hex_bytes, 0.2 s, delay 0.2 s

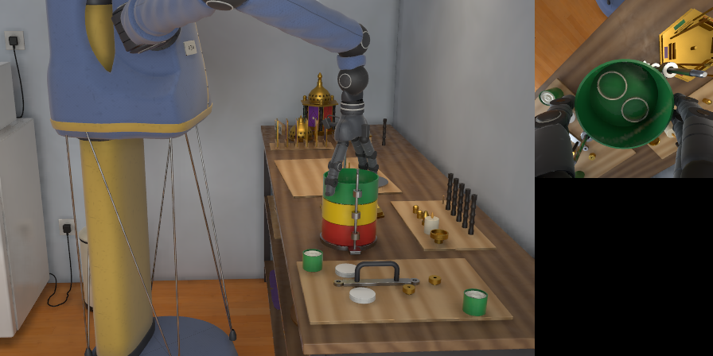R 217 507 1667, 1 100 1, 65 -2 76, 152, tips 0 -91 177, 15 90 178, -15 90 178. Base. Camera 677, 0 29 96, 100 0 0

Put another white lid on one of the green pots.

7DE7E16168157F97FF000800800800800800800800800800800800800
